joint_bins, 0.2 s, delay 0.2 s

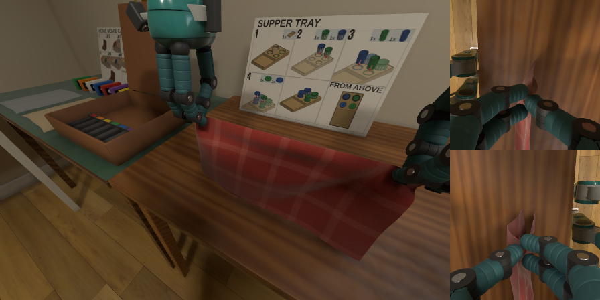R joints 88 47 -68 120 87 -91 -91, 362 -68 158, -2 1 -100, -100 -3 2, 0, tips 0 -11 147, 12 3 146, -12 4 148. L joints 80 71 -64 130 -92 87 80, 354 194 157, -1 0 -100, 100 4 -1, 0, tips 0 8 146, 12 -5 146, -12 -4 147. Torso joints 462. Base. Head 30 38. Camera 181 43 261, 68 39 -62, 50 -87 0

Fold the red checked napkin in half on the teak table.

125 119 124 98 122 134 106 0 128 128 128 128 128 128 128 128 128 125 116 124 98 121 124 109 0 128 128 128 128 128 128 128 128 128 128 128 128 128 128 128
